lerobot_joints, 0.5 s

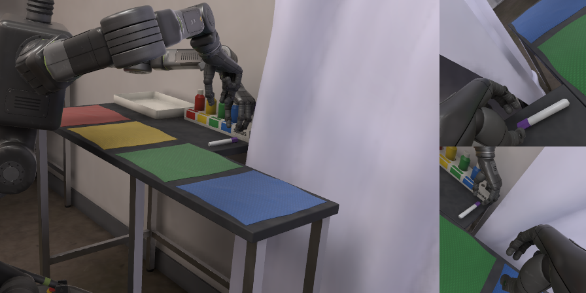R joints 136 62 -111 120 91 -61 35, 470 -209 188, 0 1 -100, 91 42 0, 31, tips 14 24 124, 23 70 125, 7 70 125, -10 40 66, -21 39 59. L joints 89 19 -73 62 98 -67 -31, 614 20 56, -8 -3 -100, -34 94 0, 31, tips 15 -24 124, 24 -70 126, 6 -70 125, -10 -40 66, -21 -39 60. Torso joints 192. Base. Camera 15 -1428 445, 34 90 -28, 94 -34 7
{"right_j1.pos": 136.5, "right_j2.pos": 62.1, "right_j3.pos": -111.4, "right_j4.pos": 120.1, "right_j5.pos": 90.6, "right_j6.pos": -60.8, "right_j7.pos": 35.4, "right_grip.pos": 32, "right_thumb_x.pos": 14.4, "right_thumb_y.pos": 23.9, "right_thumb_z.pos": 123.9, "right_index_x.pos": 23.3, "right_index_y.pos": 69.7, "right_index_z.pos": 125.3, "right_middle_x.pos": 6.7, "right_middle_y.pos": 69.8, "right_middle_z.pos": 125.2, "right_ring_x.pos": -9.7, "right_ring_y.pos": 40.1, "right_ring_z.pos": 65.8, "right_little_x.pos": -21.3, "right_little_y.pos": 39.2, "right_little_z.pos": 59.3, "left_j1.pos": 89.0, "left_j2.pos": 18.8, "left_j3.pos": -73.4, "left_j4.pos": 61.6, "left_j5.pos": 98.2, "left_j6.pos": -67.4, "left_j7.pos": -30.9, "left_grip.pos": 32, "left_thumb_x.pos": 14.7, "left_thumb_y.pos": -24.1, "left_thumb_z.pos": 124.3, "left_index_x.pos": 23.5, "left_index_y.pos": -69.8, "left_index_z.pos": 125.9, "left_middle_x.pos": 6.3, "left_middle_y.pos": -69.6, "left_middle_z.pos": 125.5, "left_ring_x.pos": -10.1, "left_ring_y.pos": -40.3, "left_ring_z.pos": 66.0, "left_little_x.pos": -21.5, "left_little_y.pos": -39.2, "left_little_z.pos": 59.7, "t1.pos": 192.1, "forward.pos": 0.0, "left.pos": 0.0, "turn_left.pos": 0.0}

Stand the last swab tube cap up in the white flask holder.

{"right_j1.pos": 136.4, "right_j2.pos": 62.1, "right_j3.pos": -111.4, "right_j4.pos": 120.1, "right_j5.pos": 90.6, "right_j6.pos": -60.8, "right_j7.pos": 35.4, "right_grip.pos": 32, "right_thumb_x.pos": 14.6, "right_thumb_y.pos": 24.2, "right_thumb_z.pos": 123.9, "right_index_x.pos": 23.3, "right_index_y.pos": 69.2, "right_index_z.pos": 125.5, "right_middle_x.pos": 6.6, "right_middle_y.pos": 69.3, "right_middle_z.pos": 125.1, "right_ring_x.pos": -9.8, "right_ring_y.pos": 40.0, "right_ring_z.pos": 66.2, "right_little_x.pos": -21.1, "right_little_y.pos": 39.3, "right_little_z.pos": 59.4, "left_j1.pos": 87.8, "left_j2.pos": 18.8, "left_j3.pos": -73.3, "left_j4.pos": 61.0, "left_j5.pos": 97.9, "left_j6.pos": -66.8, "left_j7.pos": -32.1, "left_grip.pos": 32, "left_thumb_x.pos": 14.5, "left_thumb_y.pos": -24.1, "left_thumb_z.pos": 124.6, "left_index_x.pos": 23.5, "left_index_y.pos": -69.8, "left_index_z.pos": 125.9, "left_middle_x.pos": 6.3, "left_middle_y.pos": -69.9, "left_middle_z.pos": 125.6, "left_ring_x.pos": -10.2, "left_ring_y.pos": -40.4, "left_ring_z.pos": 65.3, "left_little_x.pos": -21.2, "left_little_y.pos": -39.2, "left_little_z.pos": 59.8, "t1.pos": 192.1, "forward.pos": 0.0, "left.pos": 0.0, "turn_left.pos": 0.0}
